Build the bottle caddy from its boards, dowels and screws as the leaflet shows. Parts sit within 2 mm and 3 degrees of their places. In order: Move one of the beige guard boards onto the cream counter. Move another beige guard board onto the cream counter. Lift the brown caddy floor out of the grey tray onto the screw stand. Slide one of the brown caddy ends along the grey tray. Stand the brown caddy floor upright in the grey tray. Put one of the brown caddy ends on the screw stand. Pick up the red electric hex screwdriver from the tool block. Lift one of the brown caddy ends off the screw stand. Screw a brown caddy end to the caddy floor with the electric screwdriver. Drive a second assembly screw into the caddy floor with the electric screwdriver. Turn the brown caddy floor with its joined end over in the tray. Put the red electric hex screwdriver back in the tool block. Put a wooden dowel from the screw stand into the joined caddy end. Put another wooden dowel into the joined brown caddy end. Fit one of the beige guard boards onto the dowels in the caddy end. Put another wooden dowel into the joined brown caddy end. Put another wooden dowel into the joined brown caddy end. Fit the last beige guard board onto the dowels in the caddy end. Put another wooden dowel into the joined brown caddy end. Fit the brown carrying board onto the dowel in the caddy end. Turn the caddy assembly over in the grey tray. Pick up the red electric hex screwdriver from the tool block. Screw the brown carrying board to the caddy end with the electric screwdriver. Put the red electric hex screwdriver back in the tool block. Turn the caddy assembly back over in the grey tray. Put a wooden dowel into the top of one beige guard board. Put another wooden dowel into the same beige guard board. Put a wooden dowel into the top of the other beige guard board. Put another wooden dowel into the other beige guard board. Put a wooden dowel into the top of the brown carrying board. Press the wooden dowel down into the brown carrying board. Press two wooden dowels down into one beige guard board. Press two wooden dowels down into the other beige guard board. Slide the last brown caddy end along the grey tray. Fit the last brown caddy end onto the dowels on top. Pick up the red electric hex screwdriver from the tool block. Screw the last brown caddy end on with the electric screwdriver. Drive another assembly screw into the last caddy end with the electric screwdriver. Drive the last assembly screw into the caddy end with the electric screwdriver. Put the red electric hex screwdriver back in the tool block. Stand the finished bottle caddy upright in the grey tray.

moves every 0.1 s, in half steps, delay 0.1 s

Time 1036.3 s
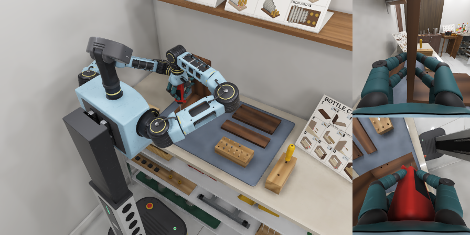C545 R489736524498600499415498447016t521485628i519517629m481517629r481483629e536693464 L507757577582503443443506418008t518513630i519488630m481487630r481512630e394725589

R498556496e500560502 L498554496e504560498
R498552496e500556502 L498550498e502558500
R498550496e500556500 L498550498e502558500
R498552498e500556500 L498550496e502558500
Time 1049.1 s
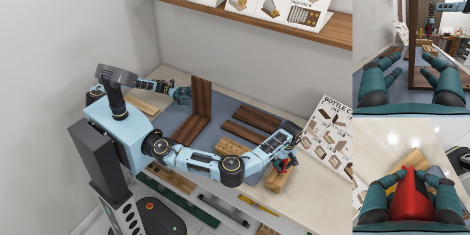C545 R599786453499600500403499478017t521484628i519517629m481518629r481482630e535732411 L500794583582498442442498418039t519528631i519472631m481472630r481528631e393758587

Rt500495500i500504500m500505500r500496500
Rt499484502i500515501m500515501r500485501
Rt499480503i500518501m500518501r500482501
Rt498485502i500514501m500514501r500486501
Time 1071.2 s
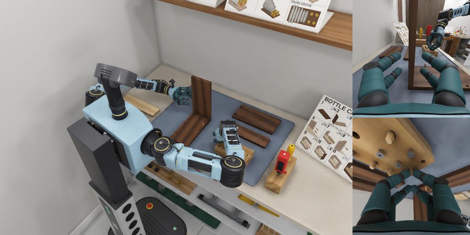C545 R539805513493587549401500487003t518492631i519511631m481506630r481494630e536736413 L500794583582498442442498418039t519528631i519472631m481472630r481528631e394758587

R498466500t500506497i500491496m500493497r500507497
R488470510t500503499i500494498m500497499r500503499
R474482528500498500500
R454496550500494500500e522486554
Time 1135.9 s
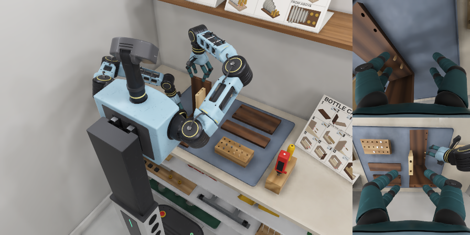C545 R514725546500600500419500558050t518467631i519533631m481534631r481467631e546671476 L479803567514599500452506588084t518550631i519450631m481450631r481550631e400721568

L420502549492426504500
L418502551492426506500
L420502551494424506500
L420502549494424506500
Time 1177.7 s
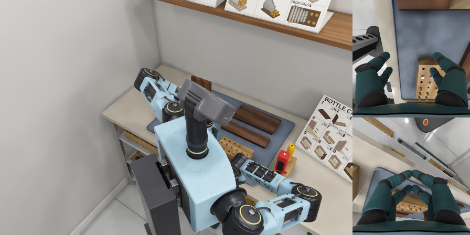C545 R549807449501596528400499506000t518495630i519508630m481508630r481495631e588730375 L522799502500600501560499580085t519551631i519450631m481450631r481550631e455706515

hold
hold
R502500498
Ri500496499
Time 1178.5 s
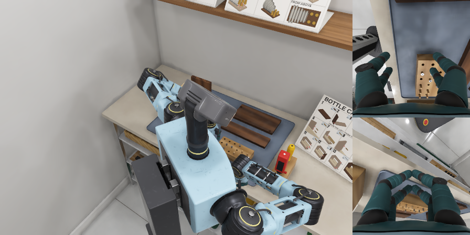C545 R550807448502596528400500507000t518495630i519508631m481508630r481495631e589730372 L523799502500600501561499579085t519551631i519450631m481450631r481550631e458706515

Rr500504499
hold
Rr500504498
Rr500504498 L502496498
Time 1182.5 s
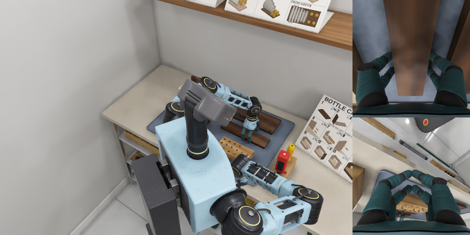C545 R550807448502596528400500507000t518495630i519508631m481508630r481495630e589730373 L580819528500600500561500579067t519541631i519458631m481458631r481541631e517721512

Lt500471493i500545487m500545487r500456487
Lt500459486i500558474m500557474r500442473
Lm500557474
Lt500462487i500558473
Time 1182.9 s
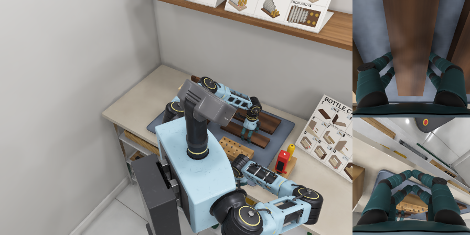C545 R550807448502596528400500507000t518495630i519508631m481508630r481495630e589730373 L580819528500600500561500579062t519538630i519459631m481459631r481538631e517721512

Lt500463488m500558473r500445474
hold
hold
hold
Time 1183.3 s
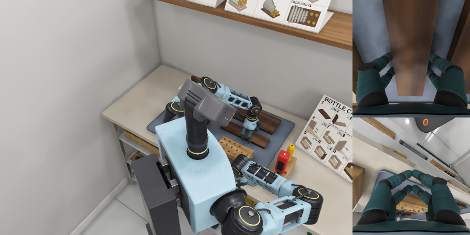C545 R550807448502596528400500507000t518495630i519508631m481508630r481495630e589730373 L580819528500600500561500579062t519538630i519459631m481459631r481538631e517721512

hold
hold
hold
hold
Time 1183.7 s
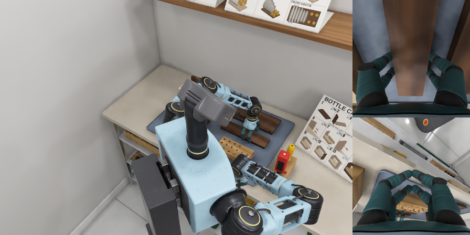C545 R550807448502596528400500507000t518495630i519508631m481508630r481495630e589730373 L580819528500600500561500579062t519538630i519459631m481459631r481538631e517721512

Rr500504499 L500496498
L500490498
L500480498
L498468498
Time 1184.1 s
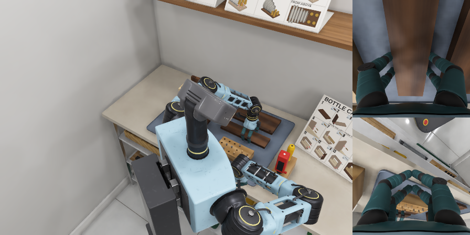C545 R550807448502596528400500507000t518495630i519508631m481508630r481495631e589730373 L580818528500600500561500579062t519538630i519459631m481459631r481538631e517721512

Ri500497498 L498458496
L498446496
L498440496
Rt500501500 L498442498
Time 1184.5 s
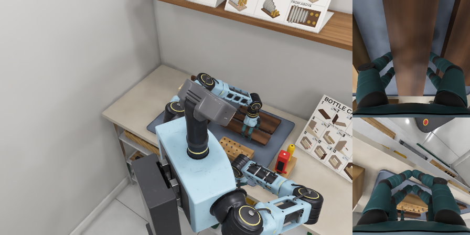C545 R550807448502596528400500507000t518495630i519508630m481508630r481495631e589730373 L580811528501600500561499579062t519538630i519459631m481459631r481538631e515717515

L500450498
L498466498500500502500
hold
hold
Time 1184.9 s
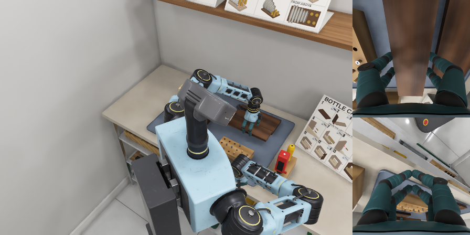C545 R550807448502596528400500507000t518495630i519508630m481508630r481495631e589730373 L580804528500600500561500579062t519538630i519459631m481459631r481538631e512713517

hold
hold
R512480494498508502500t500499500i500499500m500500499r500500499 L498486496496490500500
R526460490496516504500t500487501i500511501m500510501r500488501 L498472498490482498500
R540438488494524506500t500475501i500523501m500521501r500476501 L498458498484472498500
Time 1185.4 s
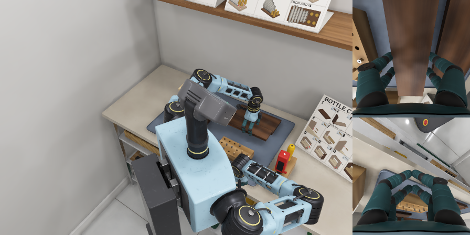C545 R551806448502596527400499509000t518494630i519508630m481509630r481495630e589729372 L580803528500600499559501581062t519538630i519459631m481459631r481538631e512713517

R550424484494530506500t500473501i500525501m500524501r500473501 L498448498480466496500
R560410484492536508500t500482500 L498440498476458496500
R570400481490542510500 L498434500472454496500
R576390479488546510500t500498499r500496499 L496434496470450496500e478484510
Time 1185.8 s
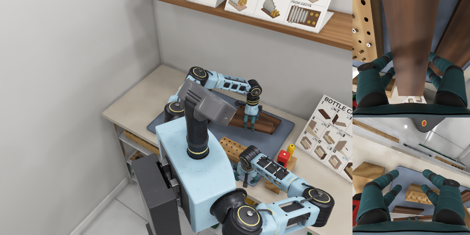C545 R560793446502597523404496527049t518467632i519532632m481531632r481469632e594724368 L580794528504599487540510591062t519538630i519459631m481459631r481538631e509711518

R578386477488548510500i500501500m500501500 L496438490468448496500e470482508
R578384477488548510500t500501500 L490454468466448498500
R580382477488548508500 L484470446464450502500
R580382477488548508500i500499500 L479486428462452506500
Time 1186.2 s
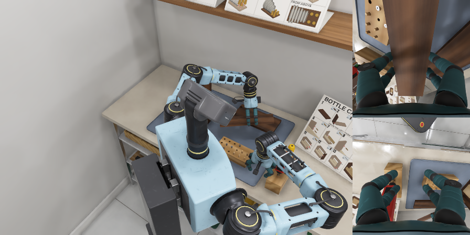C545 R574774442502599516416493553052t518466631i519534631m481534631r481467631e598715362 L579785525513595471512528595062t519538630i519459631m481459631r481538631e503708520

R580382477486548506500 L477494420462454510500
R578386477486548504500e506440494 L477498418460454514500
R574390479488546504500 L475500416460456514500
R566400482490542504500 L475500416458456514500
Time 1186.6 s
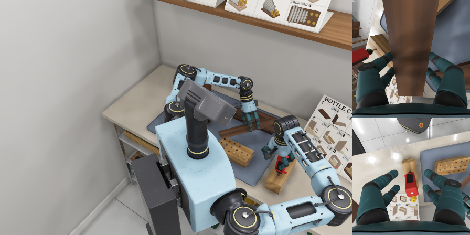C545 R587754439501600508434495575051t518467631i519533631m481534631r481467631e600706359 L576784512518587455483548586062t519538630i519459631m481459631r481538631e496709521

R558412482490538504500 L475500414458456514500
R548426484492532502500 L475500414458456516500
R540438486494526500500 L475500414458458518500
R530454490494520500500 L475500414456460520500
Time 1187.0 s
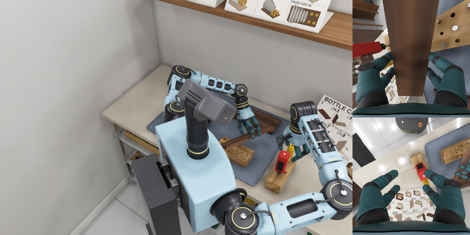C545 R597739436500600502452498588051t518467631i519533632m481534631r481467631e600698359 L573784497525577441458564565062t519538630i519459631m481459631r481538631e490710522

R522466492496514500500 L475500414454464524500
R512480494 L475502414454466526500
L475502414452468528500
L475502412452470528500
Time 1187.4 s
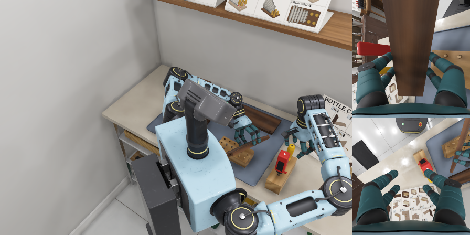C545 R601734435500600500459500591051t518467631i519533632m481534631r481467631e599695360 L569784483530563428438570536062t519538630i519459631m481459631r481538631e486711521

L475502412452470528500
L475502414452472528500
L475502414452472528500
L475502412452476530500
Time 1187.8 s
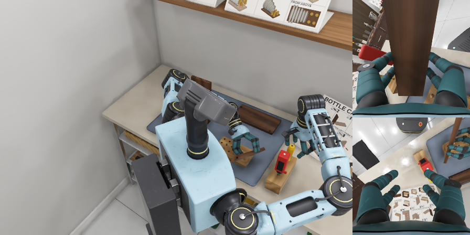C545 R601734435500600500459500591051t518467631i519533632m481534631r481467631e599695360 L565784469534547419423563504062t519538630i519459631m481459631r481538631e484714521

L475502412452480532500
L477502412450484534500
L477502412450488536500e524530494
L477502414450488534500
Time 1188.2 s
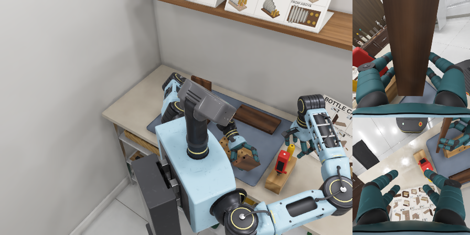C545 R601734435500600500459500591051t518467631i519533632m481534631r481467631e599695360 L562784454537529412413545478062t519538630i519459631m481459631r481538631e485718520

R500498496 L477502418452490534500
L479502426456490530500
L482500434462492526500
L484500444468494522500
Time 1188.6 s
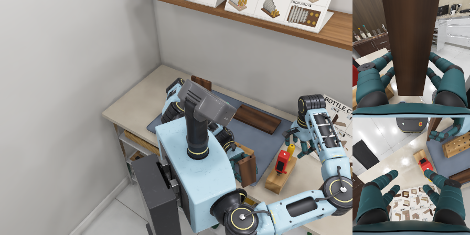C545 R602734435500600500459500591051t518467631i519533632m481534631r481467631e599695360 L559784441539512409409519464062t519538630i519459631m481459631r481538631e488725518

L486500452474494518500
L490500462480496514500
L492500472486498510500
L494500482492498506500
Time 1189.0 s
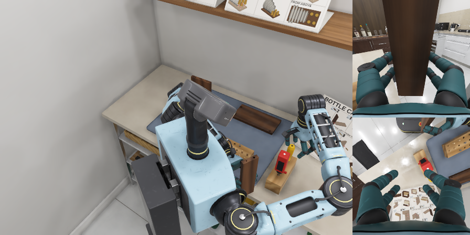C545 R602734435500600500459500591051t518467631i519533632m481534631r481467631e599695360 L557784433541502409409503459062t519538630i519459631m481459631r481538631e490730516

hold
hold
hold
hold
B499502502
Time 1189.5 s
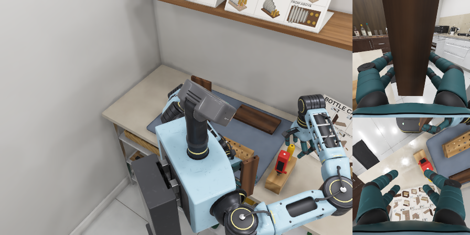C545 R601734435500600500459500591051t518467631i519533632m481534631r481467631e599695360 L556785432542500409409500458062t519538630i519459631m481459631r481538631e490731516

B497508507
B493517514
B489525522
B485533529
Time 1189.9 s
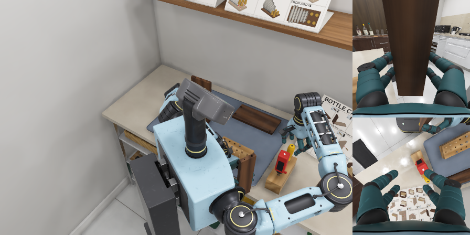C545 R598734441500600501457499590051t518467631i519533632m481534631r481467631e597695365 L553785436544501410410500456062t519538630i519459631m481459631r481538631e485731518

B482541536
B479547541
B476552546
L498498500 B474556549
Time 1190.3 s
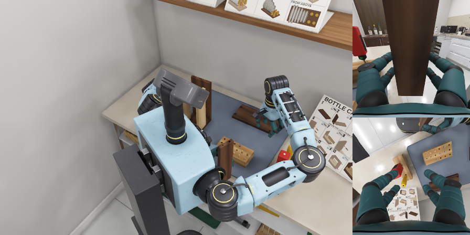C545 R576734466500600500447500585051t518467631i519533632m481534631r481467631e586695388 L532785456554500416416500446062t519538630i519459631m481459631r481538631e458731529

B473558552
B472559553
B472560553
B473559552
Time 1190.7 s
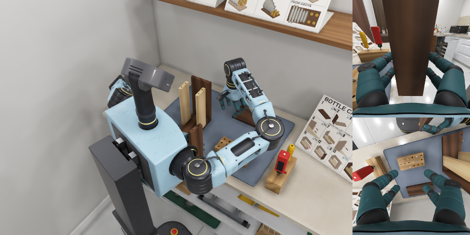C545 R542734496500600500434500575051t518467631i519533632m481534631r481467631e565695420 L500785480566500425425500434062t519538630i519459631m481459631r481538631e417731540

B474556550
B476552546
B479547541
B482540536
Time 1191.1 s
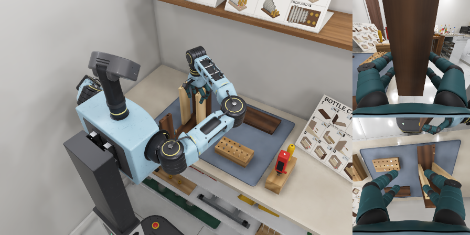C545 R507734519500600500424500565051t518467631i519533632m481534631r481467631e540695447 L468784497576500436436500424062t519538630i519459631m481459631r481538631e376731544

B485533530
B489526523
R504500494 B493518515
B496509507
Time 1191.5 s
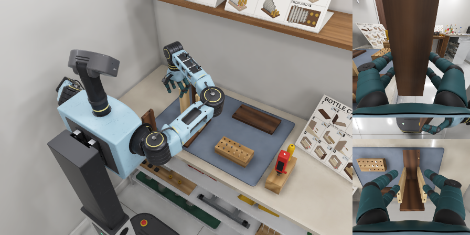C545 R486734530500600500419500559051t518467631i519533632m481534631r481467631e523695462 L448784504582500442442500418062t519538630i519459631m481459631r481538631e351731544

Lt499463489i501558473m501557473r501445474
Li501558473m501557473r501445474
Li501557473m501557473r501445474
Li501557473m501557473r501445474
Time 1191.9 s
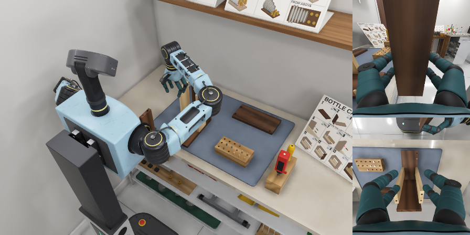C545 R485734530500600500419500558051t518467631i519533632m481534631r481467631e520695464 L448784505582500443443500418062t518538630i519459631m481459631r481538631e347731544

hold
hold
hold
hold
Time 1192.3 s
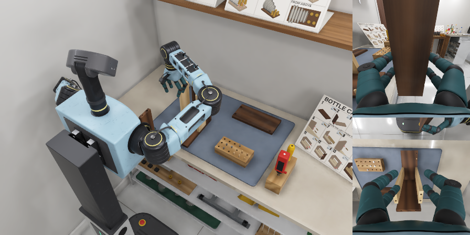C545 R484734531500600500419500558051t518467631i519533632m481534631r481467631e520695465 L447784505582500443443500418062t518538630i519459631m481459631r481538631e347731543

R512500488 L518498514
R518500484 L534496536
R516500486 L552496558
L565496572
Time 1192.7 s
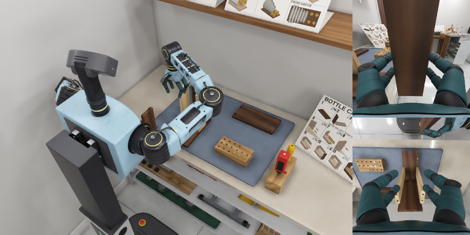C545 R486734529500600500419500558051t518467631i519533632m481534631r481467631e521695463 L450784509582500442442500418062t518538630i519459631m481459631r481538631e349732544

L575494583
L581494589
R500498496 L579494587
L573494581
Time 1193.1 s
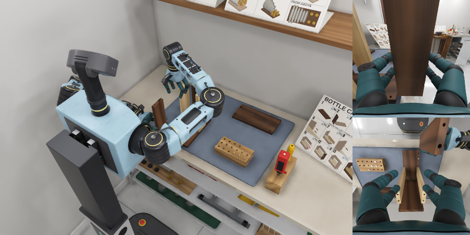C545 R486734529500600500419500558051t518467631i519533632m481534631r481467631e522695463 L463784523581500442442500419062t518538630i519459631m481459631r481538631e359733547

L562494568
L550498556
L534508536
L518516518
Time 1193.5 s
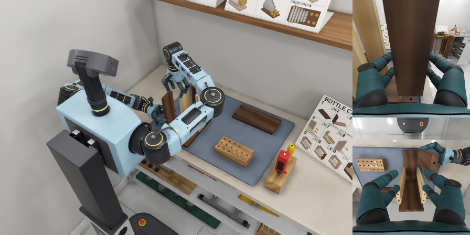C545 R486734529500600500419500558051t518467631i519533632m481534631r481467631e522695463 L473784535581500442442500419062t518538630i519459631m481459631r481538631e371734549

L506516504
hold
hold
hold
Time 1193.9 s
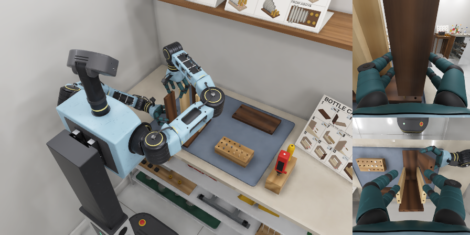C545 R486734529500600500419500558051t518467631i519533632m481534631r481467631e522695463 L475786537582500442442500418062t518538630i519459631m481459631r481538631e374736548

hold
R486510512 L502500498
R472520528 L502504498
R460534542 L502506498
R458542546 L500506500
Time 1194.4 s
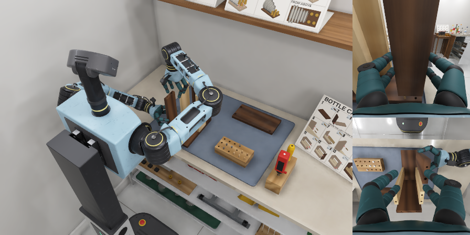C545 R484736532500600500419500558051t518467631i519533632m481534631r481467631e520696465 L475787537582500443443500418062t518538630i519459631m481459631r481538631e375736548

R466556538 L498506498
R476566524 L498506496
R488576510 L500508496
R496580502 L500510496500502502500
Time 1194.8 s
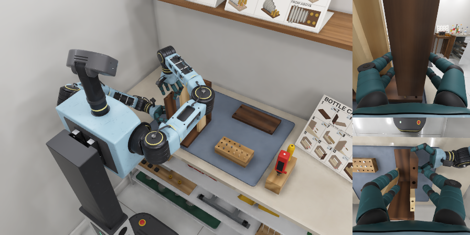C545 R478746538500600499419500558051t518467631i519533632m481534631r481467631e514699471 L475788537582500443443501418062t518538630i519459631m481459631r481538631e376737548

R500580498e502532498
R502576498
R502564498
R502550498
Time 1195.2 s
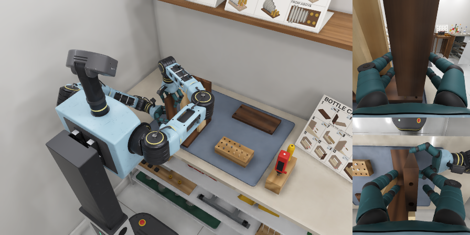C545 R478759538500600500419500558051t518467631i519533632m481534631r481467631e514705471 L475788537581500442442501419062t518538630i519459631m481459631r481538631e377737548

R502530498
hold
hold
hold
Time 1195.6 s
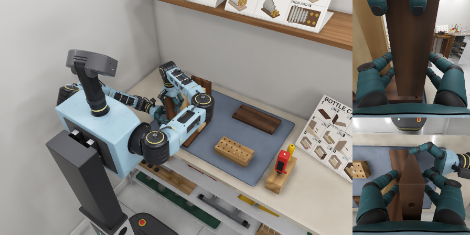C545 R478764538500600500419500558051t518467631i519533632m481534631r481467631e514708471 L475788537581500442442501419062t518538630i519459631m481459631r481538631e377737548

hold
hold
hold
R502498500
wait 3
R500492498 L500504498
R500486498 L500498498
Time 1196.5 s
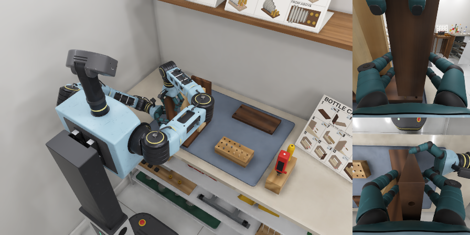C545 R478764539500600500419500558051t518467631i519533632m481534631r481467631e513708471 L475788537581500442442501419062t518538630i519459631m481459631r481538631e377737548

R500482498 L500492498
R500482496 L500488496
R500486496 L498486496
hold
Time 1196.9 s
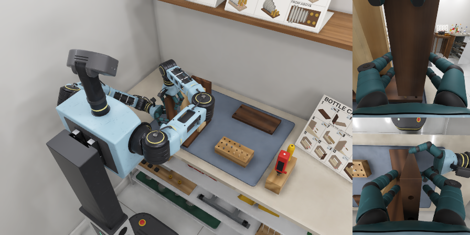C545 R478762539500600500419500558051t518467631i519533632m481534631r481467631e514707471 L475787537581501442442500419062t518538630i519459631m481459631r481538631e376737548

L498494496
hold
hold
R500512496500502498500 L502502496
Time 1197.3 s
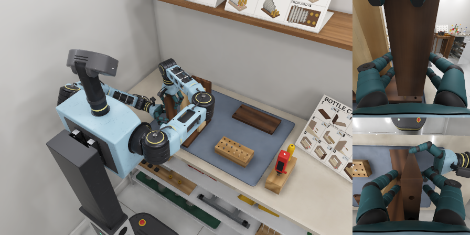C545 R478761539500600500419500558051t518467631i519533632m481534631r481467631e514707471 L475786537581501442442500419062t518538630i519459631m481459631r481538631e375736548

R500524494 L500504496500498500500
R500522494 L500506496
L500506496
R500504496 L500508496
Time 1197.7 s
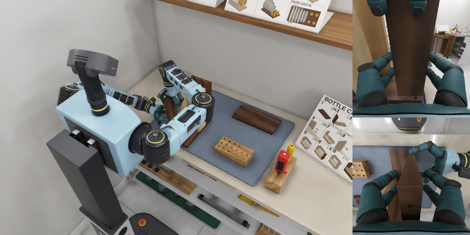C545 R478764539501600500419501559051t518467631i519533632m481534631r481467631e513708471 L475787537582500442442500418062t518538630i519459631m481459631r481538631e375736548

L500508496
L500508496
L500506496
hold
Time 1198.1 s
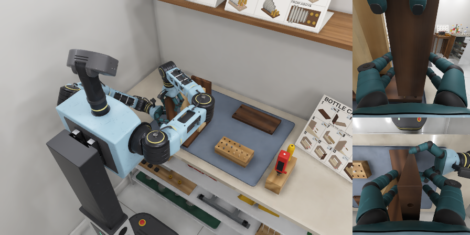C545 R478764539501600500419501559051t518467631i519533632m481534631r481467631e513709471 L475788537582500443443500418062t518538630i519459631m481459631r481538631e376737548

hold
hold
R500504498
R500508498 L500502498
